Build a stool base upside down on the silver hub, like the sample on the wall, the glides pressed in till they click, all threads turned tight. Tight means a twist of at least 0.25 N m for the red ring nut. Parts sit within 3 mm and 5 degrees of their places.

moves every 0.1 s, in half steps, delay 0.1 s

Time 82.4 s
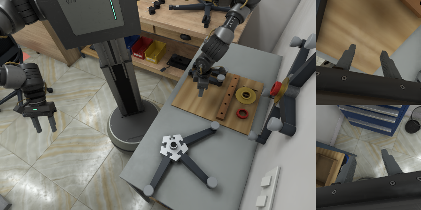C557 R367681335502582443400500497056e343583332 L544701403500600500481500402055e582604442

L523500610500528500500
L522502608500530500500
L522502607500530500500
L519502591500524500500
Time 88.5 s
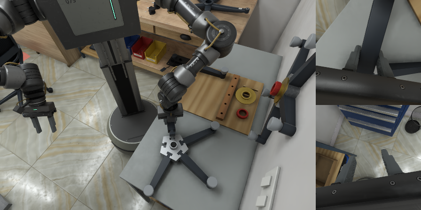C557 R367682335502582443400500497056e343583332 L501708354500600500599500511034e546613385

L501510502
hold
hold
hold
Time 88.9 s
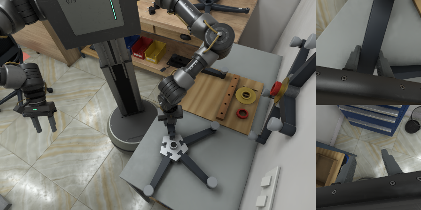C557 R367681335501582443400500497056e343583332 L501710355500600500599500511034e546614385

L500502500
L500506500
L498514501
L500524500
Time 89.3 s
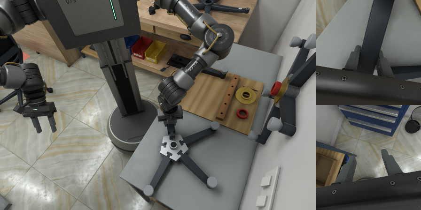C557 R367681335502582443400500497056e343583332 L501711354500600500599500510034e546615385

L500534500
L499538503
L498536501
L500528500
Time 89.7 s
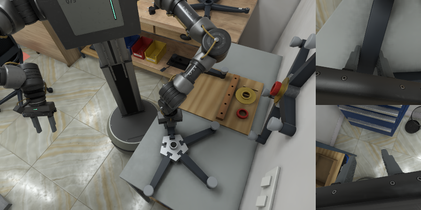C557 R367681335502582443400500497056e343583332 L501719354500600500599500511034e544620385

L500514500
hold
hold
L501500502500498500521
hold
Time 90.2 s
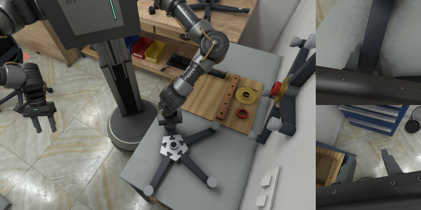C557 R367681335502582443400500497056e343583332 L501721354500600500599500510034e544621385

hold
hold
L500494500
L500466500
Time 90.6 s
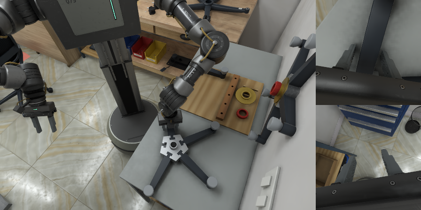C557 R367681335502582443400500497056e343583332 L502721355500600500599500511055e544621386

L501432502502502499500e515454495
L508410512503510501500e525438500
L515408529503518501500e538434513
L527436546504528501500
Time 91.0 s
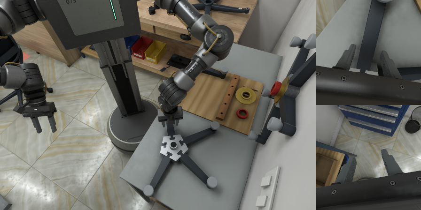C557 R367682335502582443400500497056e343583332 L502707356500600501600500507055e549610386

L535468558506536498500
L542490564506542498500e534470527
L541498562506542500500e532470528
L541500562506540500500e534480533
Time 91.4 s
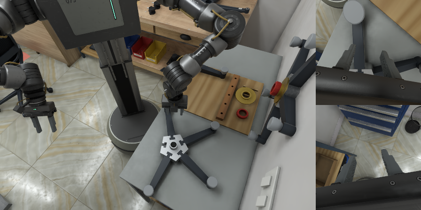C557 R367681335502582443400500497056e343583332 L510701368501600504598500481055e557604392

L539502561506540498500e532490534
L539500563506540498500
L539500563506540498500
L541502562505540496500
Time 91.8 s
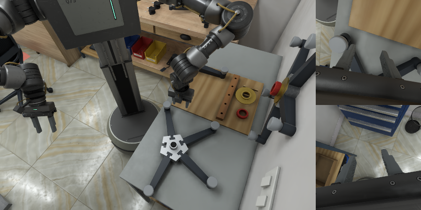C557 R367681335502582443400500497056e343583332 L518701380503600507589500454055e564602400

L540502561505540496500
L540500561505540496500
L541500562505540496500
L539500561503540497500
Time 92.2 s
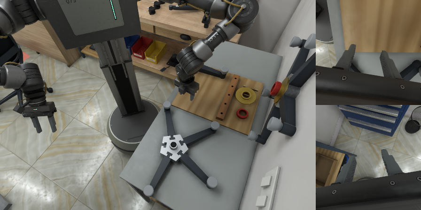C557 R367681335502582443400500497056e343583332 L525701391507599508574500433055e568602406

L539500563503540495500
L540500561503540495500
L540502561503540495500
L540502561503540495500
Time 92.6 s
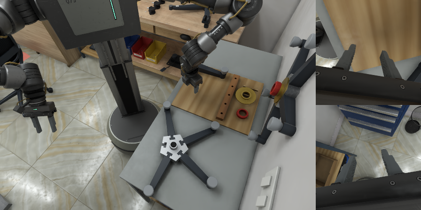C557 R367681335502582443400500497056e343583332 L534701404513599508552500415055e574602416

L540500561503540495500e524496562
L540500561503540495500
L540500559503540495500
L540500559500542494500
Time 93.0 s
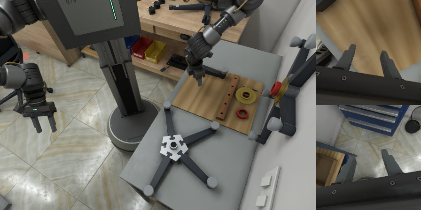C557 R367681335502582443400500497056e343583332 L542701416518598505526500403055e579602429

L540500559500542494500
L540500559500540494500
L540500561501540496500
L540500559499540496500
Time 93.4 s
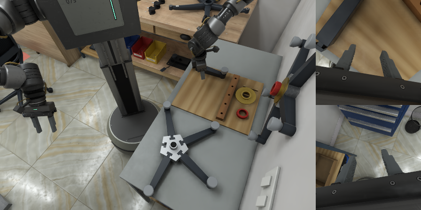C557 R367681335502582443400500497056e343583332 L550701428522597499497500400055e583602450

L540500559499542496500
L537500557498542494500
L537500555498540494500
L529498543499532496500
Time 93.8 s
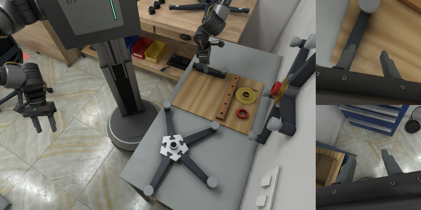C557 R367681335502582443400500497056e343583332 L559702441524597491466500406055e579596488

L520498529499522498500e473478567
L510500512497512499500e486486534
hold
L499500498
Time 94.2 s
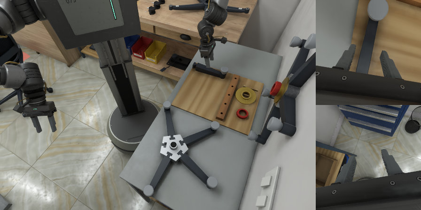C557 R367681335502582443400500497056e343583332 L563701447524596487454500411055e575592497

hold
hold
L497518503
L493540504e519506460
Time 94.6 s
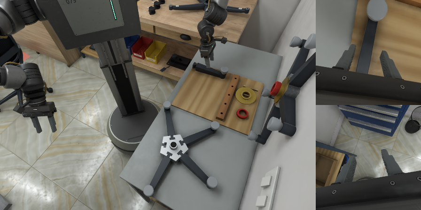C557 R367681335501582443400500497056e343583332 L563702446524596487454500411055e575593496

L490564503e526518431
L490574503e531530419
L494564502
L497540503
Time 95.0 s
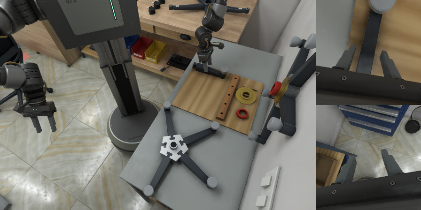C557 R367681335501582443400500497056e343583332 L561715447524596487453500411055e580598482

L499518503
L498506501
hold
L500500500502500499466
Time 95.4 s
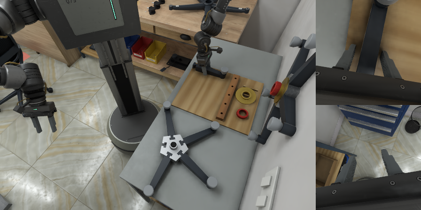C557 R367681335502582443400500497056e343583332 L561718448525596487454500411055e581600480

hold
L499500498500500500500
hold
hold
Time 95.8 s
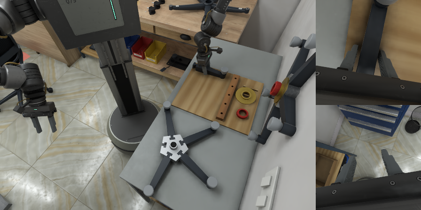C557 R367681335501582443400500497056e343583332 L561718447525596487454500411033e581600479

hold
L500494500
L500470500
L499442498e491462543
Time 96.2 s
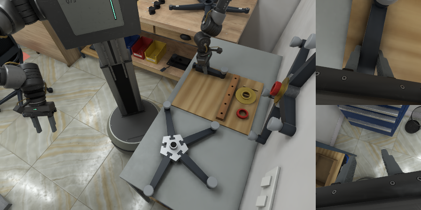C557 R367681335501582443400500497056e343583332 L561718447525596487453500411033e581600480

L489418487500508500500e486454549
L477412474500520500500e487460538
L467434456499530498500
L461464445499536498500
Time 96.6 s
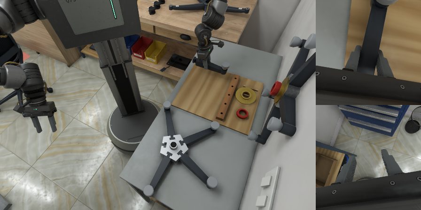C557 R367681335502582443400500497056e343583332 L558702444523596485446500416033e578591489

L458486436500540500500
L459498438500542500500
L458500440500542500500
L456498441500540500500
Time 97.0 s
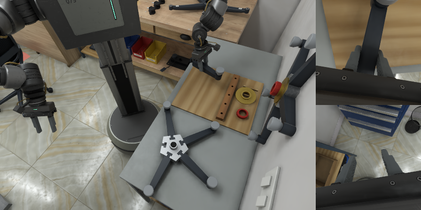C557 R367681335501582443400500497056e343583332 L550699432518596479424500435033e581597479

L453498439498540501500
L453498439498540501500
L456498441500540500500
L458498440500540500500
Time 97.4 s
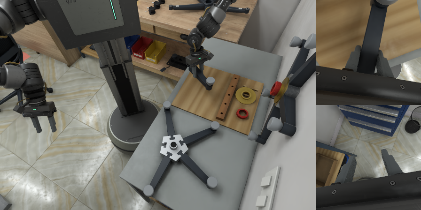C557 R367681335502582443400500497056e343583332 L542699421512596475410500456033e582602469

L456500441500542500500
L454498441499542498500e499522425
L454498443499540498500e496518423
L456498443498540501500e490510430
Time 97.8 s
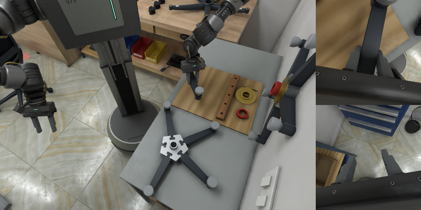C557 R367681335501582443400500497056e343583332 L531699407504596473401500488033e582609450

L456500443500540500500e493512431
L456498443500540500500
L454498443498540501500
L454498443498542501500
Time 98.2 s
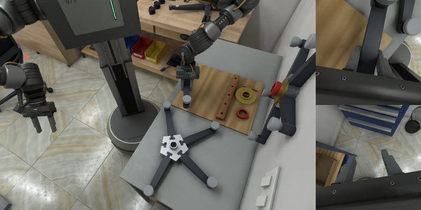C557 R367681335501582443400500497056e343583332 L522699395496596473401500517033e579611436

L454498443500540500500
L454496443500540500500
L456498443498540501500
L457498444498540501500
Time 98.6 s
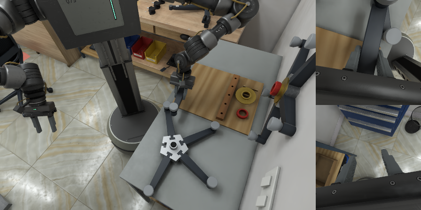C557 R367681335501582443400500497056e343583332 L513699384488596475411500545033e575613423

L457498444500540500500
L457498444500540500500
L457496444498540501500
L457498444498540501500e467494441
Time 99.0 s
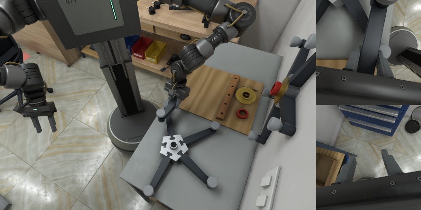C557 R367681335501582443400500497056e343583332 L504699372481596480427500569033e569614411

L458498446500540500500
L457498444500540500500
L455498445500540500500
L457498444498540501500
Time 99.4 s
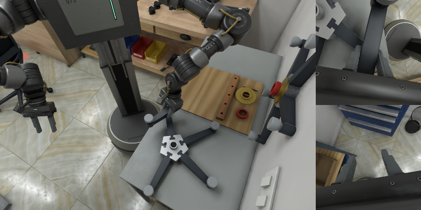C557 R367681335501582443400500497056e343583332 L495700361476596486450500587033e560613398

L457496444498540501500
L458498446500540500500
L458498446500542500500
L460498446500542500500
